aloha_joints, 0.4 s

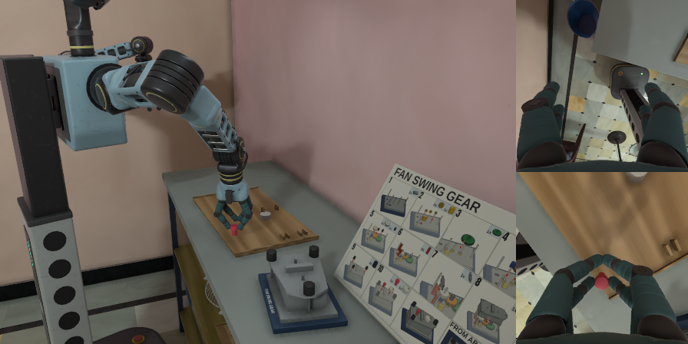R joints 10 103 -49 132 72 -41 86, 313 -339 66, 15 15 -98, 71 -70 0, 0, tips 19 -5 131, 19 7 131, -19 16 131, -19 -18 131. L joints 114 89 -95 129 -78 104 -48, 342 334 297, 0 0 -100, 0 -100 0, 112, tips 19 66 131, 19 -66 131, -19 -66 131, -19 66 131. Torso joints 742. Base. Camera -240 -1246 555, 54 78 -31, 82 -57 -1
[1.981, 1.549, -1.666, 2.253, -1.360, 1.808, -0.843, 1.00, 0.019, 0.066, 0.131, 0.019, -0.066, 0.131, -0.019, -0.066, 0.131, -0.019, 0.066, 0.131, 0.170, 1.790, -0.852, 2.304, 1.265, -0.718, 1.497, 0.00, 0.019, -0.005, 0.131, 0.019, 0.007, 0.131, -0.019, 0.016, 0.131, -0.019, -0.018, 0.131, 0.742, 0.000, 0.000, 0.000]

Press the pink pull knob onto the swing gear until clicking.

[1.981, 1.549, -1.666, 2.252, -1.360, 1.808, -0.842, 1.00, 0.019, 0.066, 0.131, 0.019, -0.066, 0.131, -0.019, -0.066, 0.131, -0.019, 0.066, 0.131, 0.319, 2.022, -0.992, 2.098, 1.915, -0.689, 0.626, 0.00, 0.019, -0.002, 0.129, 0.019, 0.001, 0.129, -0.019, 0.011, 0.129, -0.019, -0.013, 0.129, 0.742, 0.000, 0.000, 0.000]
